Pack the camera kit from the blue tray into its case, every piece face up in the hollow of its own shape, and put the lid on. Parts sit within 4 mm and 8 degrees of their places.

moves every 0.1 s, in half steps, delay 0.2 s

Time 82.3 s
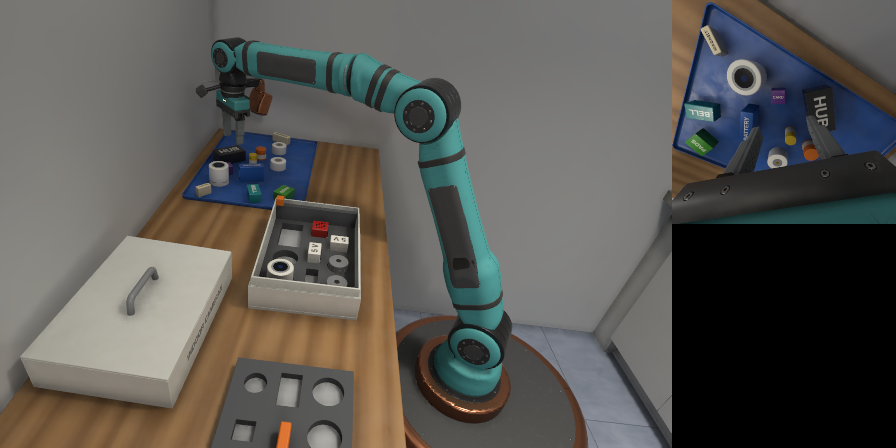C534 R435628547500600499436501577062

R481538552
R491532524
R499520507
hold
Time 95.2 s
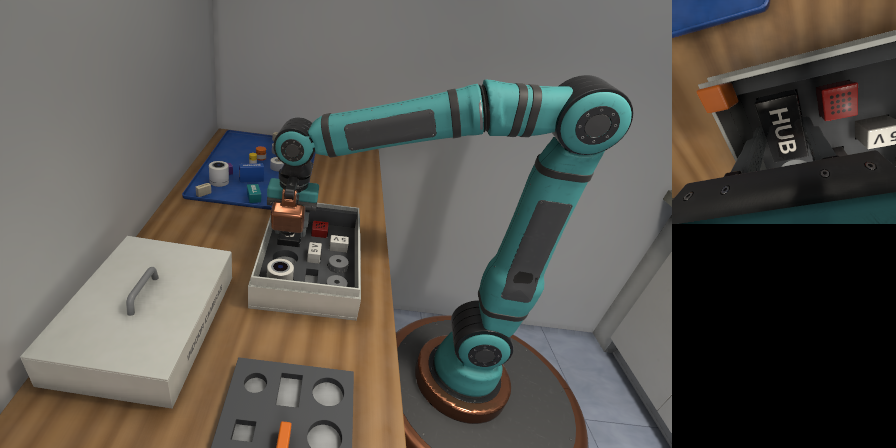C534 R488646457500600500600500497049

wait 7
R502498500500500500510
R502498500500500500506
hold
hold
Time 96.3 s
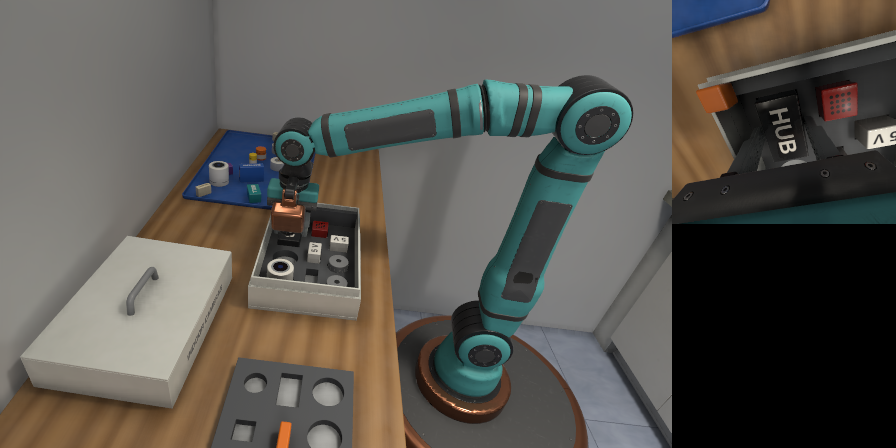C534 R488646457500600500600500497056

R502494500
R502486500
R502470500
R502444500
R500422502
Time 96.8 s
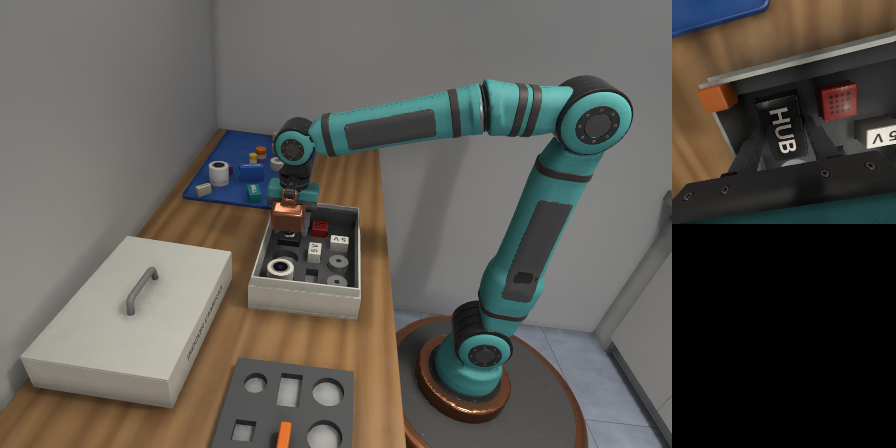C534 R488644457500600500600500497055

R496412506
R489418516500502500500
R467432539500506500500
R444448564500510500511
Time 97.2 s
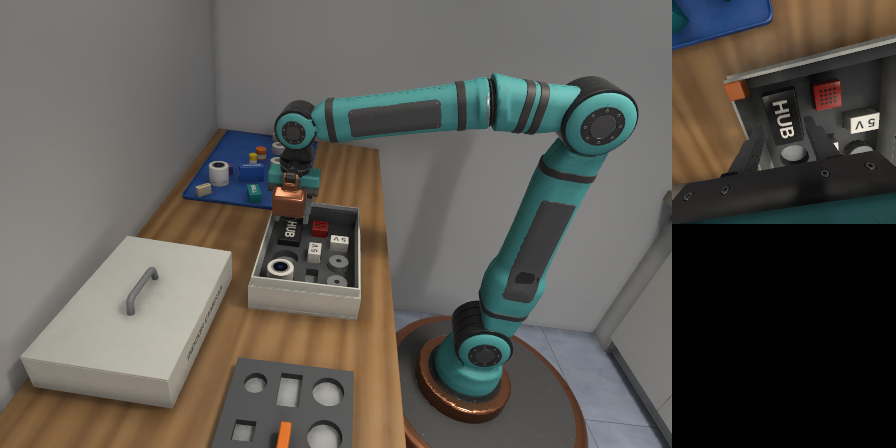C534 R487632458500600500600500497055

R423464583500516500500
R415476595500518500500
R412486599500520500500
R413492602500520500500
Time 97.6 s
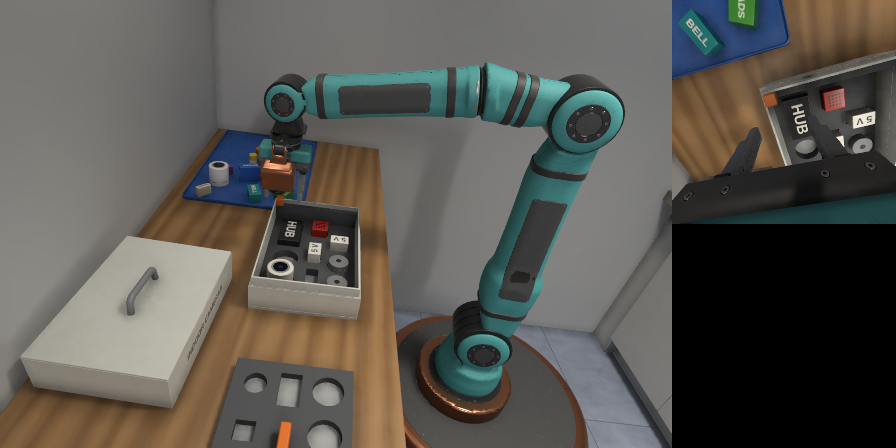C534 R478625468500600500600500491066

R413496603500522500500
R412498602502522502500
R412498601502520502500
R411498601502520501500
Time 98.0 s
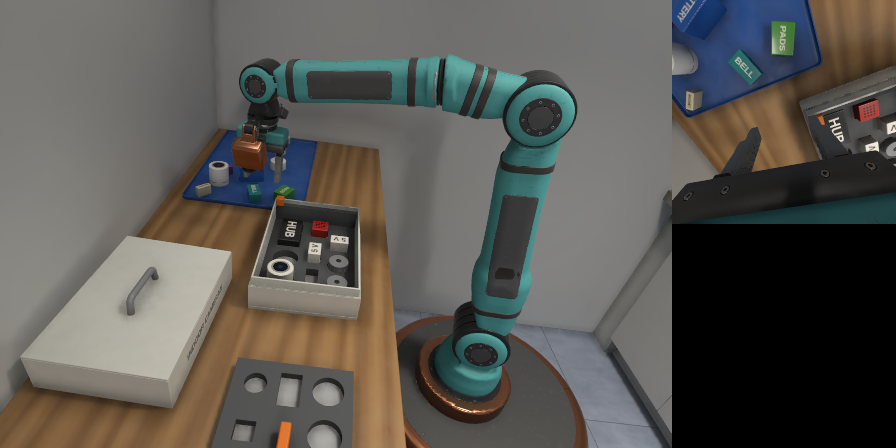C534 R461624487501600499597499477066

R411500602500520500500
R411502601500522500500
R411506601501520502500
R414512597503518501500
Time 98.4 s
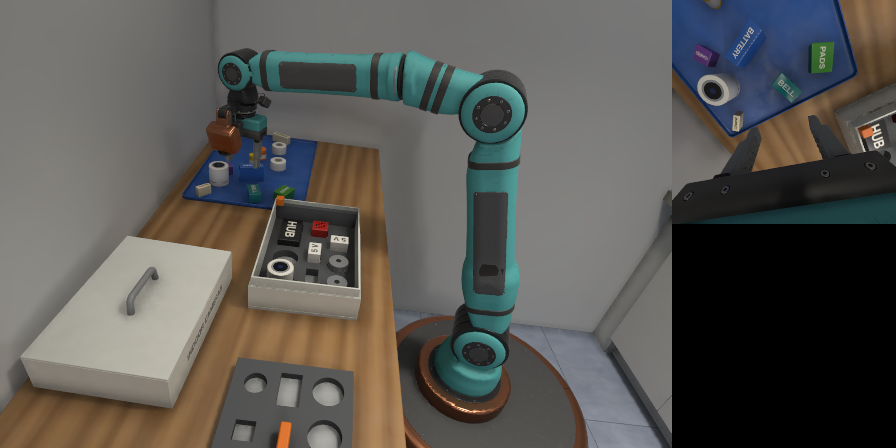C534 R446624504501600499594499466066

R425520586503512501500
R440528569503508501500
R464532542
R483528521
